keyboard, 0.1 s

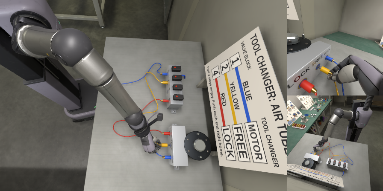R 103 657 18, 59 81 -1, -2 0 -100, 0, tips 12 31 106, 13 47 106, 6 37 62, -9 34 55. Base. Camera 705, 5 93 35, 100 -5 0

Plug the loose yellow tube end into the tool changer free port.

> d1 thumb 1 8 -3 index 1 -8 -4 middle 0 0 -2 ring 0 0 -2
